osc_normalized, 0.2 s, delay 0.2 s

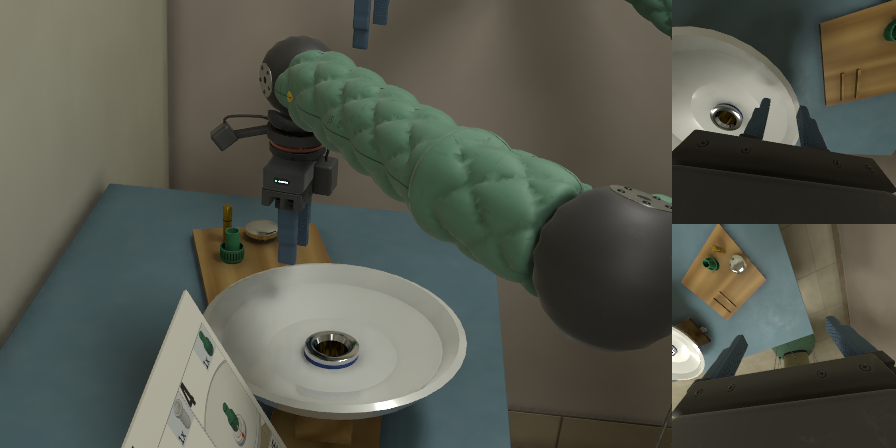R 687 -47 313, 0 0 -100, 0 -100 0, 110. L 679 330 159, -1 0 -100, 0 -100 0, 38. Camera 382 1385 765, 20 -86 -47, -96 -26 6

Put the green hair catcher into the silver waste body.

[-0.002, -0.003, 0.001, 0.000, 0.000, 0.000, -1.00, 0.176, -0.231, -0.024, 0.000, 0.000, 0.000, 0.31]
